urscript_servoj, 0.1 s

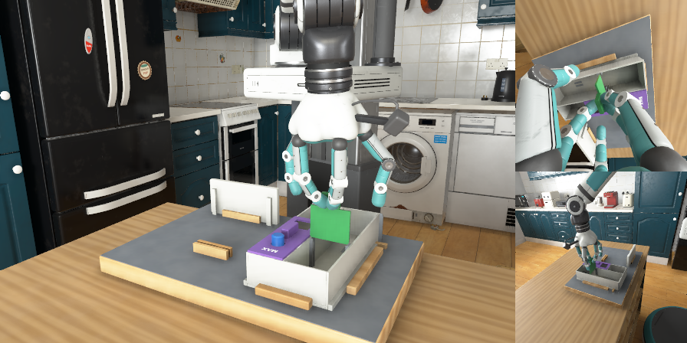R joints -47 48 83 4 54 98, 454 450 150, -10 -4 -99, 60 -80 -4, 76, tips 0 -64 146, 10 -3 147, 6 9 146, -37 51 147, -10 -3 148. Torso joints 826. Base. Camera 884 801 327, -63 -74 -25, -76 65 -2
servoj([-0.8271, 0.8407, 1.4487, 0.0664, 0.9478, 1.7065])
rq_move(133)
set_thumb([0.000, -0.064, 0.146])
set_index([0.010, -0.003, 0.147])
set_middle([0.006, 0.009, 0.146])
set_ring([-0.037, 0.051, 0.147])
set_little([-0.010, -0.003, 0.148])
set_torso([0.826])
set_base([0.000, 0.000, 0.0000])

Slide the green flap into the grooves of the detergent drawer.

servoj([-0.8280, 0.8543, 1.4489, 0.0672, 0.9333, 1.7062])
rq_move(158)
set_index([-0.001, 0.001, 0.140])
set_middle([0.000, 0.000, 0.140])
set_little([0.004, 0.001, 0.139])
